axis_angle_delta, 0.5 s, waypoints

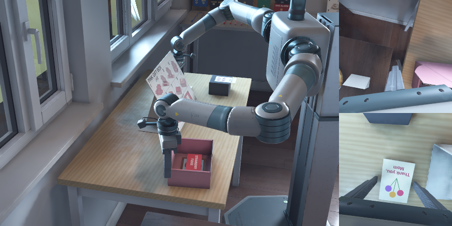R 493 -601 12, 0 0 -100, 36 93 0, 128. L 576 451 133, 0 0 -100, 9 -100 0, 0. Base. Camera 607 1738 1000, -3 -90 -44, -100 3 0

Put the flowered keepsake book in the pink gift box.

right position: 0.0 0.1 -0.1; rotation: -0.71 0.69 0.13 0.1; gripper: 9.4
left position: 0.0 0.0 0.0; gripper: 0.4
base: 0.0 0.0 0.0
